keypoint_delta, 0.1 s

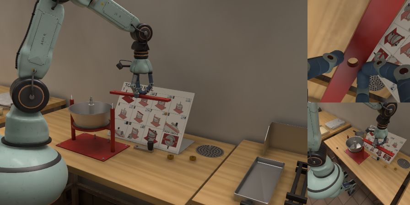R -46 317 1258, 1 100 2, 54 -2 84, 20, tips 0 -31 146, 6 10 142, -5 11 142. Base. Camera 616, 1 27 96, 100 -3 0

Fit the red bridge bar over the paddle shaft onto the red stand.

R455487522506500515490501489t500528487i491480489m511478486 B500500500
